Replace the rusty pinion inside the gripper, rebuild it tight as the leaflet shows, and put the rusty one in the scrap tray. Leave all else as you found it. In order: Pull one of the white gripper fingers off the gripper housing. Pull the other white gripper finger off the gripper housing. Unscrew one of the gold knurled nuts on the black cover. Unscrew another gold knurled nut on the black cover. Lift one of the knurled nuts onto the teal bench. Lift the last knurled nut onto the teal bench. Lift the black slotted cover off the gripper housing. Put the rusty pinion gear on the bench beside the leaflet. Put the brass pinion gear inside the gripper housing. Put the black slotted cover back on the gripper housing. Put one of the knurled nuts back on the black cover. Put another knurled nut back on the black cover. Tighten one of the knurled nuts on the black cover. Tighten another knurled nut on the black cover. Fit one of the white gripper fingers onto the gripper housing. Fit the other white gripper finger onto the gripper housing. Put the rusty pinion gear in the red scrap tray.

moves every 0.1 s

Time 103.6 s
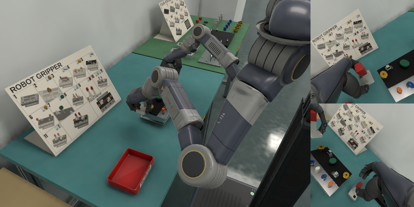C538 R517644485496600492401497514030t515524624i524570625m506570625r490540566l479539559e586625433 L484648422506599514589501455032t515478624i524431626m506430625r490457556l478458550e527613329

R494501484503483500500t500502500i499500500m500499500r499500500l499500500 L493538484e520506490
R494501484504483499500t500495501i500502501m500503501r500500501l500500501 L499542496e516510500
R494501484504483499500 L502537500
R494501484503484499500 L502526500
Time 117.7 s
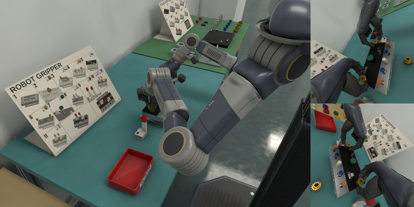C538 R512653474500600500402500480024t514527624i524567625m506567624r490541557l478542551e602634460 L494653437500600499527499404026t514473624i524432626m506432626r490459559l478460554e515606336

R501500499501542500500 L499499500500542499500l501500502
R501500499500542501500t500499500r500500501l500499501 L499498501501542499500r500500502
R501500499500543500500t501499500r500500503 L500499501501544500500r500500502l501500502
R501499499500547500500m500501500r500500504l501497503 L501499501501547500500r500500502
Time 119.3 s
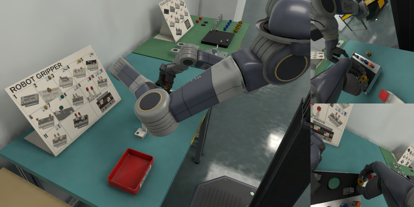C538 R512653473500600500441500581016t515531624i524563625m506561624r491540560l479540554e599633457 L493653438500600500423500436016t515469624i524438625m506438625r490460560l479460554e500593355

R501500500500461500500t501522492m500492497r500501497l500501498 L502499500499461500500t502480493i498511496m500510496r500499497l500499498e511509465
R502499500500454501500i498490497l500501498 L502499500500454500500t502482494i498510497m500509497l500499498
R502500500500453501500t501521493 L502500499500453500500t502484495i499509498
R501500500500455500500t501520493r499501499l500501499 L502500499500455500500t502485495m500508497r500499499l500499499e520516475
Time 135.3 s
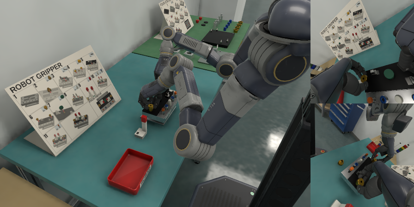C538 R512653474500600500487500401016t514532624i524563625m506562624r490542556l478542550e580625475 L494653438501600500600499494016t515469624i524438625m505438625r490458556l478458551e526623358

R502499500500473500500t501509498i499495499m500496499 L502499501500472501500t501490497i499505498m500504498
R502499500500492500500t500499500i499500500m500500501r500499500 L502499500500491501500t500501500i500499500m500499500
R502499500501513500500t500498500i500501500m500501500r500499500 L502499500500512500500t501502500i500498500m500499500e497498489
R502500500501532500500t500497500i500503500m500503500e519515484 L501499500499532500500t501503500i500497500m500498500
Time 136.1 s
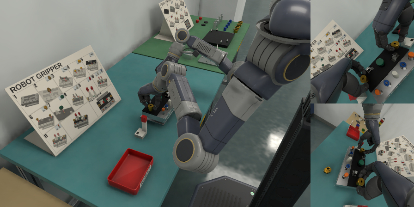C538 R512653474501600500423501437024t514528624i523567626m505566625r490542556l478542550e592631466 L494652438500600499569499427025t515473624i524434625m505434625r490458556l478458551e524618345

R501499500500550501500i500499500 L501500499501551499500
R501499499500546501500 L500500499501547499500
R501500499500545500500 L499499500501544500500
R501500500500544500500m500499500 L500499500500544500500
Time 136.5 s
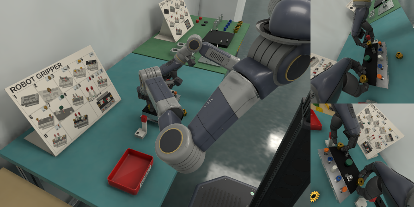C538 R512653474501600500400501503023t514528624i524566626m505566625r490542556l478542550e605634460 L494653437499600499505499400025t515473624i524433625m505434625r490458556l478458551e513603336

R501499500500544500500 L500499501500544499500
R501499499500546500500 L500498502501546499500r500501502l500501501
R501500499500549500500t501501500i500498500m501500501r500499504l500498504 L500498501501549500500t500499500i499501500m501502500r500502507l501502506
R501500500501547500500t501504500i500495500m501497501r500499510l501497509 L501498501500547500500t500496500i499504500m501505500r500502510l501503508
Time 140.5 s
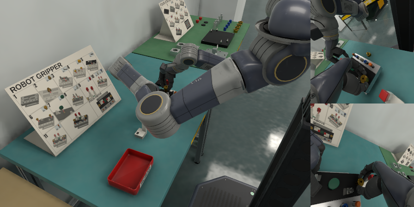C538 R512653473499600500449500586018t514531624i523564625m506564624r490540565l479539558e599633458 L493652438500600500418500443021t515471625i524436626m507432625r490459566l479461560e501595355

R501499500500508500500t503521493i499491497r500500497l501500497 L501498501500507500500t501487496i499507498m499508498r500500498l500499498
Rt503521493i499490497m500491497r500500497l501500497 L502499500t502479493i498511496m499511496r500500497l501500497
Rt503517495i499491498m500493498r500500497l501501498 Lt502478492i498511496m499509496r500500497l501499497
Rt502513496i499493498m500495498l500500498 Lt501484495i498509497m500506498r500500497
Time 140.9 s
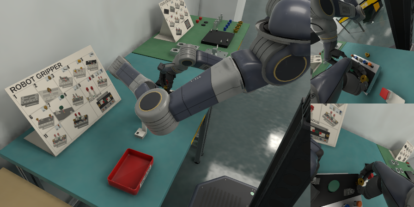C538 R512653473499600500452500588016t514532624i524564625m506563624r490541560l479540555e597633458 L493653438500600500416500445016t515469624i524438625m506437624r490459563l479461556e500594357

R501499501m500495498r500500497l500500498 Lr500500497l500500498
R501499501500499500500l500500498 L502499501500499500500r500500497l500500498
R501499501500497500500r499501497l500501498 L502499501500497500500r500500497l500500498
R501499501500486500500t502515495 L502499500500486501500t502483495m500506498l500499498
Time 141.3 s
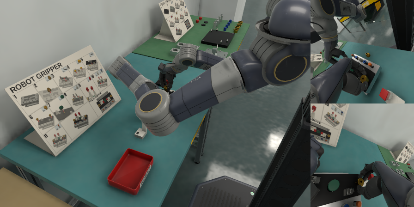C538 R512653473500600500447500585017t514531624i524563625m506563624r490541557l479540552e598633458 L493652438500600500419500441017t515469624i524438625m506437625r490460559l479460554e500594357

R501499501500469500500t502518494i499492498m500494498l500501499 L502499500500470501500t502481494i499510497m500508497r500499497l500499498
R502499501500457500500t503520493i498491497m500493497r500501499l500501499 L502499500500458500500t502483495i499509498m500507498l500499498e514511464
R502499501500452500500t503521492 L501500500500452500500t502484495m500506498
R501499501500451501500t502521493i498489497m500491497r500502499l500501499 L502500500500451500500t503481494i498509497m500508497r499499499l500499499e524521471
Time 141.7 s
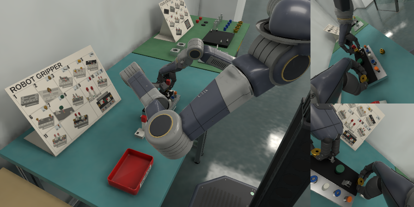C538 R512653474501600500407501536016t515532624i523564625m506563624r490542556l478541551e606634459 L493653437500600499471499404017t514469624i524438626m506436625r490459557l478459552e506599343

R501499501500452501500 L502500500500452500500e527525480
R501499500500453501500 L502500500500453500500t503483494m499507497r500499499
R501500500500453500500 L502500500500454500500t503484495i498508497r500499499
R501500500499453500500 L501499500500454500500t504484495
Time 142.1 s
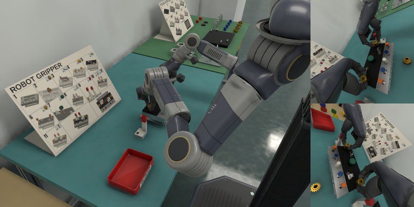C538 R512653474500600501406500466016t515532624i524564625m506563625r490543556l478542551e603634462 L494652438501600500540500408017t514469624i524438625m506437625r490457556l478458551e518610337

R501499500499451500500e465492514 L501499501499452500500t504482494i498509497m500508497
R502499500500449500500 L501499501499448501500t504479492i498511496m500509496
R501500500500447500500 L501499500499447501500t503478492
R501499500500447500500 L501499500499447500500t503477492e505514546
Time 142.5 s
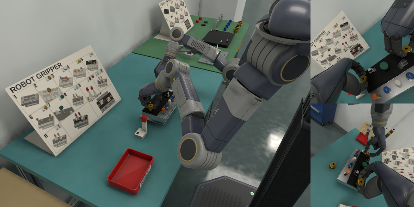C538 R512653474500600500457500410016t514532624i524563625m506563625r490543556l478542551e587629469 L494652438501600501593499462016t515469624i523438625m506437625r490457556l478458551e528622350

R502499500500452500500 L501499500499451500500
R502499500500460500500t502518494i499491497m500493497 L501499500499458501500t503481493i499510497m500507497
R502499500500477500500t501508498i499496499m500497499 L502499499499476501500t502492498i500504499m500503499
R502499500500496500500t500499500i500501500m500501500 L502499499499495501500t501500500i500499500m500499500
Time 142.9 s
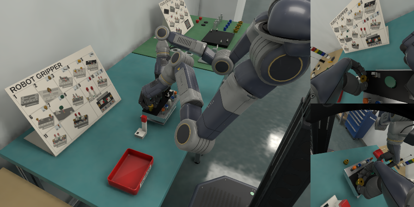C538 R511652474500600499503499400017t514531624i524564625m506564625r490543556l478542551e575622476 L494652438500600501600500510017t514469624i524438625m506436625r490457556l478458551e527624365

R502499500500517500500t500498500i500502500m500501500 L501499499499516500500t501502500i499498500m500499500e498498486
R502500500501535500500t500497500i500503500m500503500 L501499499499535500500t500503500i499497500m500497500
R502500499501547500500 L501500499499546500500i500497500e502497460
R502500499500552500500 L502500499499551500500i500498500
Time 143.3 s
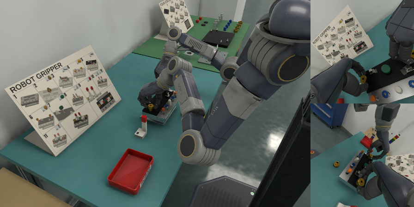C538 R512652474500600500450500413024t513528624i524567625m506567625r490543556l478542551e584628471 L494652438500600500590500457024t514473624i523434625m506433625r490457556l478458551e528623353

R501500500500553500500 L501500499500553500500t500501500i500499500r500501502l500501501e488481459
R500500500501552500500 L500500499500553499500i500499500r500503503l500500503
R501499500501550501500 L500501498500551499500r500502506l500501504
R501499500500548501500t501499500r500499502l500499501 L500500499500548499500r500501504l501503504
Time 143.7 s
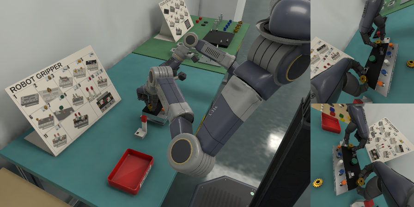C538 R512653474500600500404500473024t513528624i524568625m506567625r490543556l478542551e600634462 L494653437500600499533499406025t514473624i523433625m506433625r490460561l478459555e520612338

R501499499500546501500r500498502l501498502 L500499499500546500500r500500503l501502504
R501500499500546500500r500499504 L500499500500546499500r500500502l501501504
R501500499500546500500r500499504l501499505 L499499500500546499500r500500502
R500500499500548500500 L500498501501548499500r500500502
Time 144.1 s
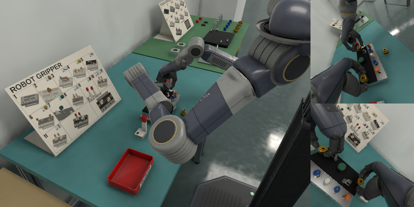C538 R512653474500600499409500542025t514527624i524567625m506567625r490541560l479540555e607635459 L493653437500600499465499406025t514473624i523433625m506433625r490460564l479461559e509601341

R500500499500549500500t501504500i500495500m500495500r500499507l500499506 L501498501501549499500t501495500i500505500m500504500r500500503l500500501
R501499500501545500500r500499505 L501499501501545500500
R501499500501536500500i500495500 L501499501500536500500m500504500e485485535
R501499500500518500500t501505499i499498499m500499499 L501499501500518500500t500495498i500502499m500501499
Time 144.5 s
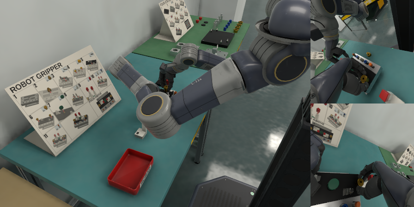C538 R512652474499600500449499586019t514529624i524563626m506563625r490540566l478539559e599633458 L493652438500600500418500443020t516471625i524436626m506436625r490460566l479461560e501595356

R501500500500499499500t502514496i499495498m500496497r500500498l501501498 L501499500500499500500t500486496i499506498m500504498r500500497l500499498
R502500500500478499500t503522493i498492497m499492496r500500497 L502499499500478500500t501479492i498510496m500507496l501500497
R502499500500461500500t503522492i499491497l501500497 L502499500500461501500t501479493m500508497r500500497l501499497e514513466
R502499501500453500500i499490497m500491497r500500497l500500498 L502499500500453501500t502479493i498511497m500510497r500500497l501499497
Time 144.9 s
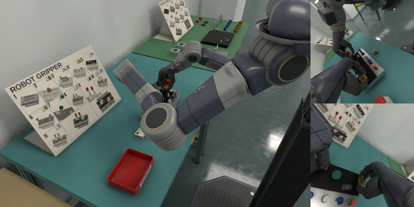C538 R512653473500600500419500559016t516532624i524564625m505563624r490540563l479539557e604634459 L493652437500600499447499415017t514468624i523436625m506436624r490460563l479460557e504598348

R501499501500451500500t501520493i499489497r500500497l500500498 L502499500500451500500i499511497r500500497
R501499501500452501500i498488496l500500498 L502499500500452500500r500500497l500500498e517510474
R501499501499454501500r500500497l501501498 L502500500500455500500m500510496r500500497l500500498
R501499500499455500500 L502500500500456500500
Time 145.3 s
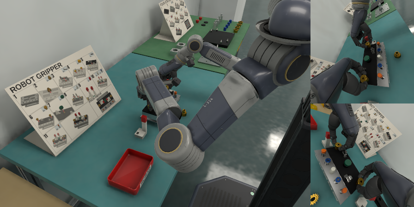C538 R512653474500600500400500492016t515532624i524564625m506563625r490540560l479540554e606635460 L494652437500600500515500401016t514468624i524437625m506436625r490460559l479460554e512603337

R501499500500455500500r500501497l500501498 L502499501500455500500t503479493r500499497l500499498
R501499500500453500500 L502499501500453500500
R501499501500450500500 L502499501500450501500
R501499501499448500500i498489497r499501499l500501498 L501499501499447501500t504479493r500499499l500499499
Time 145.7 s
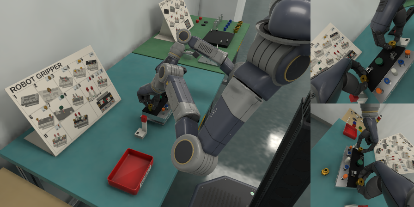C538 R512653474500600500432500427016t515532624i524563625m506563625r490541557l479541552e593632466 L494652438500600501577500436017t514469624i524438625m507437625r490459557l478459552e523617342

R502499500499447500500 L501499501499446500500e511520546
R502499500500449500500 L501499500499449500500
R501499500500455500500m499490496r500501499 L502499500499455501500t505478492i498509497m499509496r499498499
R502499500500467500500t501512496i499493498m500494498 L502499500499466501500t503486496i499505498m499505498r500499500e494498535
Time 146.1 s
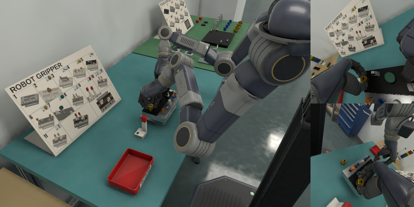C538 R512652474500600500497500400016t514532624i524563625m506563625r490542556l478542551e578623476 L494652438500600501600500503017t514469624i524438625m506437625r490458556l478458551e526623361

Rt500502500i500499500m500499500r500500501 Lt500498500i500501500m500501500r500501500
R502499500500507500500t500499500i500501500m501501500r500499501 L501499500499506500500t499502500i500499500m501499500
R502499500500527500500t500498500i500503500m500502500e515513486 L501499499499527500500t500502500i500498500m501498500
R502500500501542500500t501498500i500503500m500503500 L502500499499541500500t500502500i500497500m500497500e502498462
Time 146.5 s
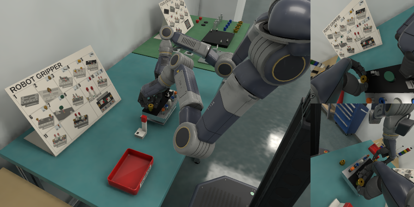C538 R512652474500600499477500403021t514529624i524566626m507566625r490541557l478542551e578624474 L494652438500600500599500483021t514472624i524436625m507435625r490459556l478458551e526623360

R502500500501550500500 L502500499499548500500t500502500
R501500500500552500500m500500499 L501500499500552500500e492484457
R501500500500553500500 L500500499500553500500i500499500r500500502l500501501
R501499499500551501500 L500500498500552500500l500501502
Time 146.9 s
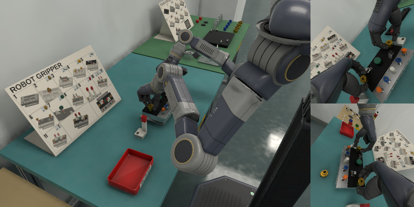C538 R512653474501600500415500448024t514528624i524567626m506567625r490541557l478542551e594632465 L494652438500600499558500419025t514473624i524434625m506433625r490459557l478459552e523616342

R501499499500548501500 L500500499500548499500t501500500r500501506l500501502
R501499500500545500500 L500500499500545499500l501502503
R501500500500544500500 L500499500500544499500i500499500r500500503l501502503
R500500499501544500500 L499499500500544499500r500500502l501501503
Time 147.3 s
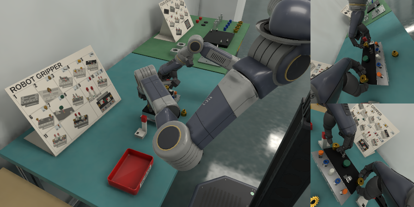C538 R512653474500600500401500514024t514528624i524567626m506567625r490541557l478542551e606635459 L494652437499600499493499400025t514473624i524433625m506433625r490460562l479461556e511602337

R501500499500545500500 L500499501501546499500r500500502l501501502
R501500499500548500500t500499500r500500501l500499501 L501499501501548499500l500500502
R500499500500548500500t501504501i500494500m500496501r500499509l501497509 L501498501500548500500t501495500i499505500m500505500r500500503l500500503
R500499500501543500500 L500498501500543500500e483484539
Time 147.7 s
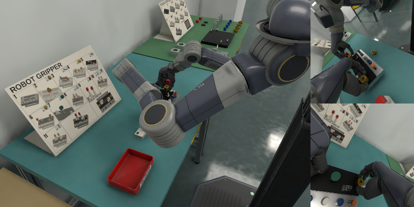C538 R512652474500600500434500575021t515529625i524565626m507565625r490540562l479539556e603634458 L493652438500600500430500429021t515471625i524435625m506435625r490460565l479461559e503597349

R501499500501532500500t500504500m500496500 L501499501501532500500i500505500
R501499500500516500500t501508497i499496498r500500501l500501501 L501499500500516500500t500493498i500502499m500502498r500500499
Rt502514495i498494497m499496497r500500497l500501498 Lt500485495i499506498m500505497r500500497l500500498
Rt503512496i499495498l501500497 Lt501478492i498509497m500509496l501500497
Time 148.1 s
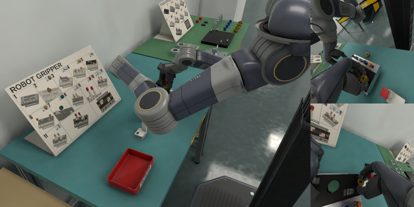C538 R512653473500600500451500587017t514531624i524563625m506563625r490540564l479539558e597633457 L493652438500600500416500446018t516469624i524436625m506436625r490460564l479461558e500593357

Rt503515495i499493498m500495497r500500497l501500497 L502499500r500500497
Rt503520493i498490497m500493497r500500497 Lt501479493i498511497m499511496r500500497l501499497
Rt503521493i498489497l500500498
R501498501t503522492m500492497r500500497l500500498 Lr500500497l500500498
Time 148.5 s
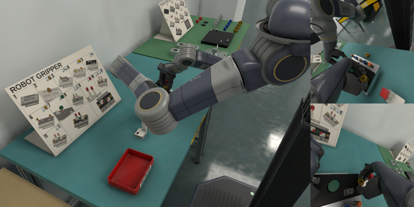C538 R512653473500600500451500587016t514531624i524563625m506563624r490540561l479539555e597633457 L493652438500600500416500445017t515469624i523437625m505437625r491460561l479460555e500593357

Ri498488496l500500498 Lm500510496r500500497l500500498
Rr500501497l500501498
Rl500501498 Lr499499498l500499498
hold
Rt504521493i498490497r500501498l500501499
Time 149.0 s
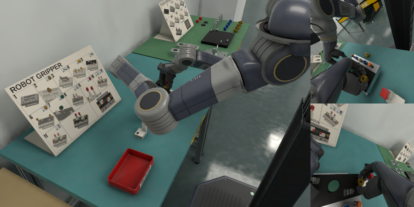C538 R512653473500600500451500587016t514531624i524562625m507562624r490541558l479540552e597633457 L493652438500600500416500445017t515469624i523437625m506437625r490459558l479459552e500593357

R501498501500499500500t503519494i498491497m499494498l500501499 L502499500500498500500t502482494i499509497m500508497r500499499l500499499
R501498501500494500500t503517494m499495498 L502499500500494500500t501483494i499508497m500507497
R502498501500479500500t503517495i498492498r499501499l500501499 L502499500500480500500t501484495r500499499l500499499
R502498501500463500500t503516495m500496499 L502500500500463501500t501485496i499507498r500499499e511510466
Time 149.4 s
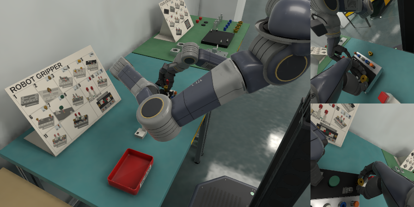C538 R512652473501600500433501574017t516531624i523563626m506562624r490542556l478542551e600633458 L493652438500600500431500428017t514469624i524437625m506437625r490458557l478458551e501595353

R502498501500454500500t501516495r500501499 L502499500500454501500i499506498m500506498
R502499501500450501500t500515495m500497499r500501500 L502500499500451500500t502486496r500499499
R501499501500450501500t500514496i499491497e507500507 L502500500500451500500e526522474
R501499500500453501500 L502500500500453500500
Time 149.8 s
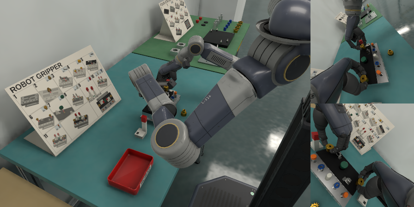C538 R512652474500600501401500511017t515532624i524564626m506563625r490543556l478542551e607635460 L494652437500600499496499400017t514469624i524437625m506436625r490458556l478458551e510602338

R502499500499454500500 L502500500500454500500
R502500500499453500500 L502500501500454500500
R501500500500452500500 L501500501500453501500
R501499500500449500500 L501499501499450501500
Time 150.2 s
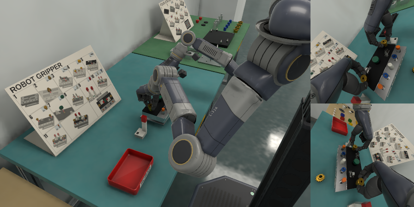C538 R512652474500600501418501443017t515532624i524564626m506563625r490543556l478542551e598633465 L494652438501600501562500422017t515469624i524437625m506437625r490457556l478458551e521614339

R502499501499446500500 L501499501499447500500
R501499501499446500500 L501500500499446500500
R501499500499447500500t501512496 L501501500499447501500e502510548
R501499500499452500500 L502501500499452501500
